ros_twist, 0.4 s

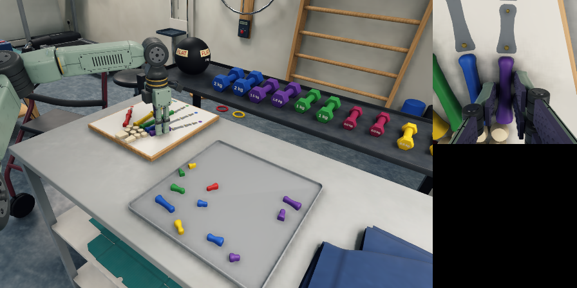R 753 123 40, 0 0 -100, -32 -95 0, 20. Base. Camera 212 -480 511, 68 47 -55, 59 -80 5

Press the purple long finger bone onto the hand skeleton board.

twist: {linear: {x: 0.000, y: 0.001, z: 0.010}, angular: {x: 0.00, y: 0.00, z: 0.00}}
gripper: {position: 0.020}
cmd_vel: {linear: {x: 0.000, y: 0.000}, angular: {z: 0.000}}
